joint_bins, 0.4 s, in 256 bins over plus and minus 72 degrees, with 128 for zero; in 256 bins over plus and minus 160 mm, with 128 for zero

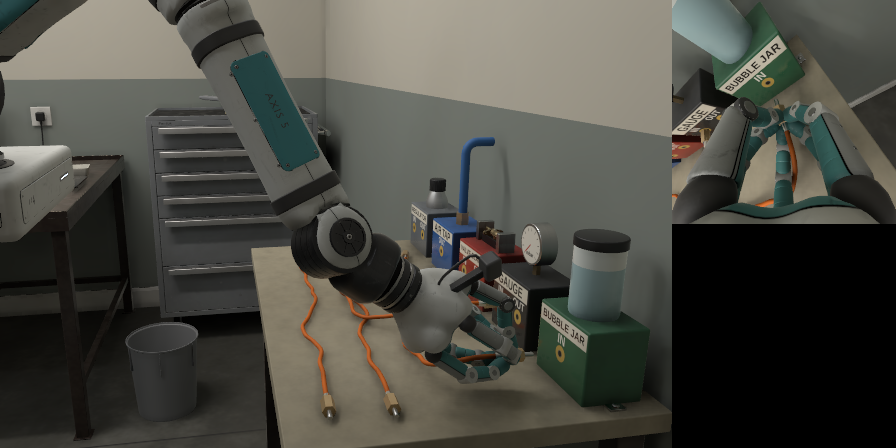R joints 31 53 97 -54 -31 -150, 725 -282 49, 81 0 -59, -59 1 -81, 7, tips 0 -13 142, 11 -5 145, 7 8 144, -7 8 144, -11 -5 144. Torso joints 685. Base. Camera 410 -897 384, 18 95 -26, 98 -19 0

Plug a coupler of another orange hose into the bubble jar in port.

126 132 122 127 130 131 18 128 128 128 128 128 128 128 128 128 128 128 128 128 128 128 128 128 128 128
